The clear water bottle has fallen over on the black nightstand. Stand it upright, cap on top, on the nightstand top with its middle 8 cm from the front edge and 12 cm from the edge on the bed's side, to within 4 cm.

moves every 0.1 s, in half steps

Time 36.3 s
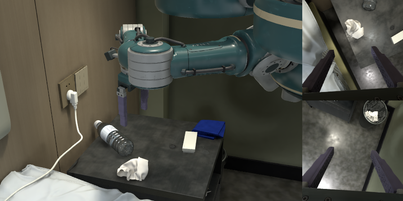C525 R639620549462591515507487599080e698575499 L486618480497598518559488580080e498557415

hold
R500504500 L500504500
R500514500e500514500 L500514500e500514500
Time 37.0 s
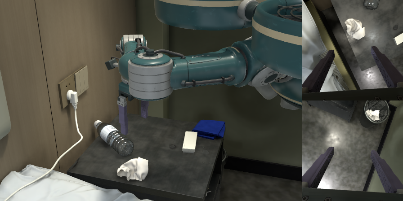C525 R639628549462591515507487599080e698582499 L486626480497598517559488580080e498564415

R500546500e502542499 L500546500e500542500
R500544500e500544500 L500544500e500544500
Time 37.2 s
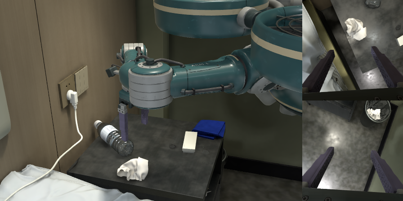C525 R639633549462591515507487599080e698586499 L486630480497598518559488580080e498568415

R500544500e500544500 L500544500e500544500
R500544500e500544500 L500544500e500542500
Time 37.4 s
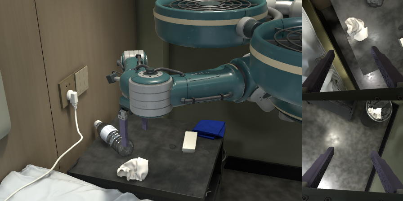C525 R639637549462591515507487599080e698590499 L486635480497598518559487580080e498573415

R500540500e500542500 L500540500e500542500
R500540500e500542500 L500540500e500542500
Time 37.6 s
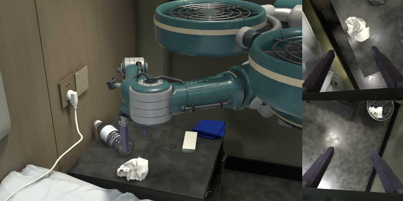C525 R639642549462591515507487599080e698595499 L486639480497598518559488580080e498577415

R500540500e500542500 L500540500e500542500
R500544500e500542500 L500544500e500542500
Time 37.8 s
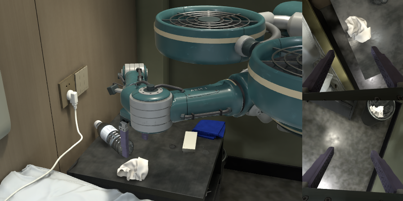C525 R639646549462591515507487599080e698599499 L486643480497598518559488580080e498581415

R500544500e500542500 L500544500e500542500
R500542500e500542500 L500542500e500542500
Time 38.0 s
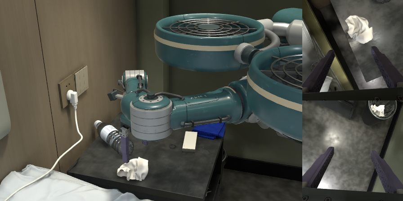C525 R639650549462591515507487599080e698603499 L486648480497598518559488580080e498585415

R500540500e500542500 L500540500e500542500
R500536500e501542502 L500536500e500542500
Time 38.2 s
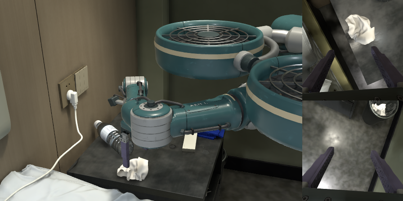C525 R639654549462591515507487599080e698607499 L486652480497598518559488580080e498590415

R500526500e501536502 L500526500e502538499
hold
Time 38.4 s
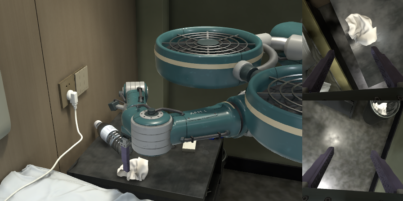C525 R639657549462591515507487599080e698611499 L486655480497598517559488580080e498594415

hold
hold
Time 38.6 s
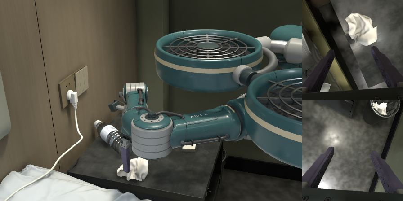C525 R639657549462591515507487599080e698612499 L486655480497598518559487580080e498594415

hold
hold
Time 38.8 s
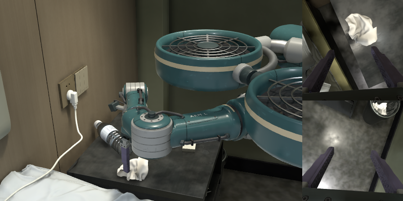C525 R639657549462591515507487599080e698612499 L486655480497598518559488580080e498594415

L493494519501502502500
L486486541503504505500
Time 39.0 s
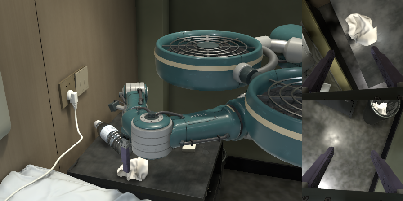C525 R639658549462591515507487599080e698612499 L486655481497598518559488580080e498596416

L477482566509508513500
L471482582513512520500
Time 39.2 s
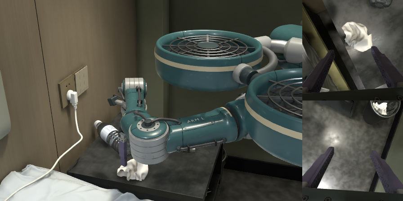C525 R639658549462591515507487599080e698612499 L484653487494598520562488578080e497602421

L467486597517516525500e496546565
L466490607519516528500e499536570
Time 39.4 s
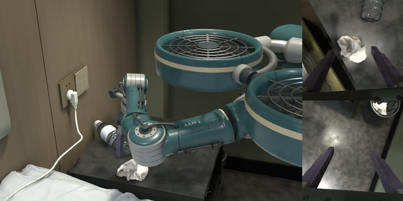C525 R639658549462591515507487599080e698612499 L480651496487596526567489574080e496607428

L462494615521518531500
L462500615522518529500
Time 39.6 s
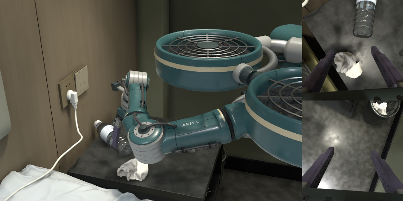C525 R639658549462591515507487599080e698612499 L477651508479592533572491569080e496610435

L460506609522518529500
L460510605520518530500
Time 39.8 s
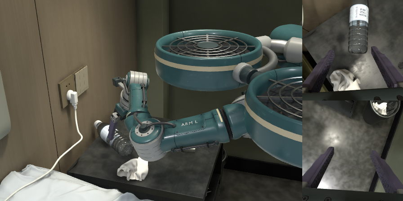C525 R639658549462591515507487599080e698612499 L472651519474587541577494564080e497613442

L462512591518514526500
L465512577515512522500
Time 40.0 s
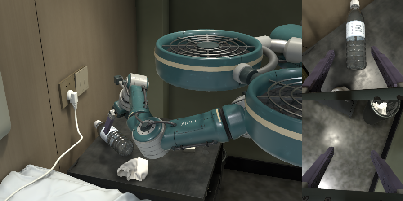C525 R639658549462591515507487599080e698612499 L469652528468582547581498559080e499615447

L469514562512508514500
L474514544
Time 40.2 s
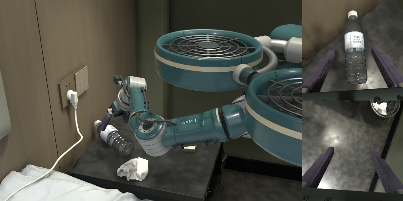C525 R639658549462591515507487599080e698612499 L465653535466579551583500557080e500616452

L485510525
L494502509501500502500
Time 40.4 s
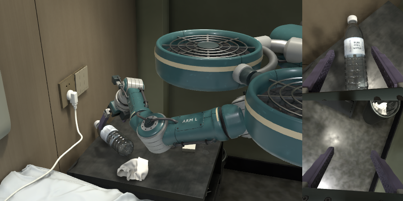C525 R639658549462591515507487599080e698612499 L464655538465578552583499556080e501616455

L497500499
hold
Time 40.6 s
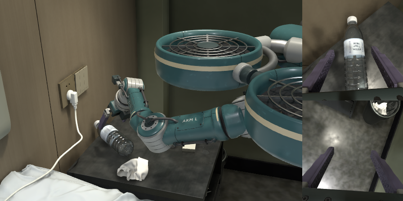C525 R639658549462591515507487599080e698612499 L464654538465578552583500556080e501616455

hold
hold
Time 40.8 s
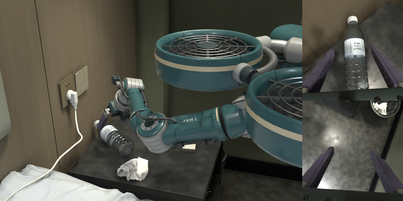C525 R639658549462591515507487599080e698612499 L463654538465578552583500556080e501616455

L497516509
L492534517500502500500
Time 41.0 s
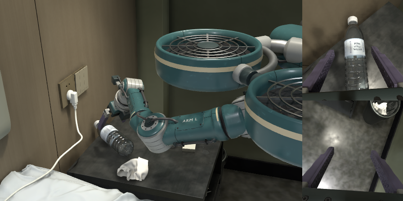C525 R639658549462591515507487599080e698612499 L463655539465578552583500556080e502616455

L489550527
L486556529501502502500
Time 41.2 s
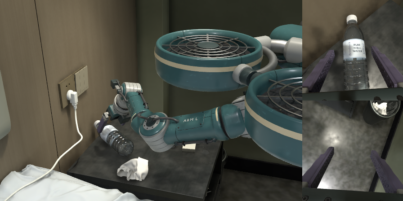C525 R639658549462591515507487599080e698612499 L462660541465578552583500555080e503617458

L486554529501502502500
L485548525
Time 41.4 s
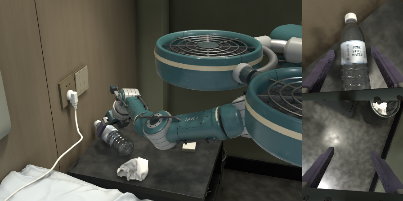C525 R639658549462591515507487599080e698612499 L460666544466578553584500555080e506618462

L489540519
L490530514
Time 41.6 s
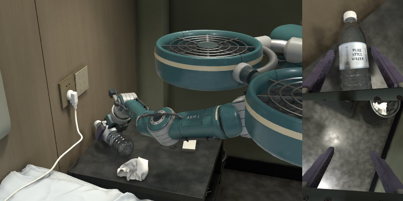C525 R639658549462591515507487599080e698612499 L459670546466578553584500555080e508618467

L494518509
hold
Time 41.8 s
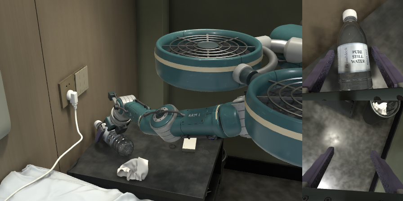C525 R639658549462591515507487599080e698612499 L459672547466578553584500555080e510617470

hold
L499500498500500500460
